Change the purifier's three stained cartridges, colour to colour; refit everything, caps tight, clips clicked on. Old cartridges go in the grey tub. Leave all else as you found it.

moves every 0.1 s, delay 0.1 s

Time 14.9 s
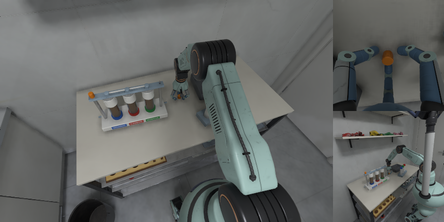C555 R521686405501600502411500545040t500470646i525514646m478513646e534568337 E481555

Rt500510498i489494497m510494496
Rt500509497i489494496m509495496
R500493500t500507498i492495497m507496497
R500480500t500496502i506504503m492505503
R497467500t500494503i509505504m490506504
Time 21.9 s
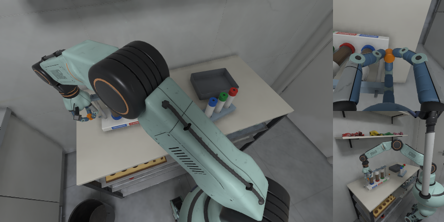C555 R418645333501600500401501512016t500485647i515509647m487509646e487548294 E481555

R503554475500495500500
R503555476500496500500m511493494
R502553480500497501500
R501551484t500509496i487493493
R501542491500499500500
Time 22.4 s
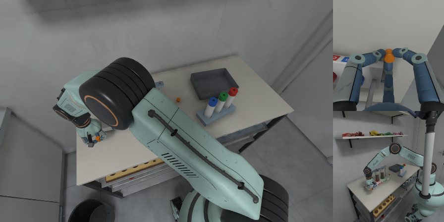C555 R419674321500600500400500506017t500485647i515509647m486509646e480557293 E481555

R501531497
R500519500t500508496i489494494m509495495
R500512501t500506497i491495495m508496496
R500506500
Rt500507497m508495496
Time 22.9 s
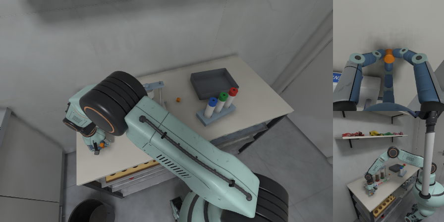C555 R419684321500600500400500505017t500484646i515509646m486509646e477563294 E481555

Ri489494495m509495495
Rt500509497i488493495m511494495
Rt500497499i502501499m498501499
hold
Rt500497499
R500501501t500496500i503502500m498502500
Rt500494501i504503501m498502500
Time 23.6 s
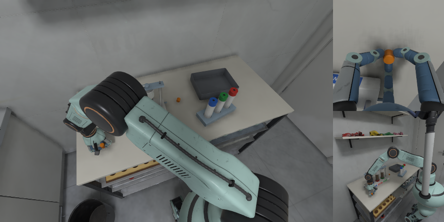C555 R419685320500600500400500505022t500481646i517510645m484509645e477563294 E481555

Rt500493501i505503501m497502500
Rt500493501i505503501m496502500
Rt500493501i505503501m496502500
Rt500493501i505503501m495502501
Rt500493501i505503501m495502501
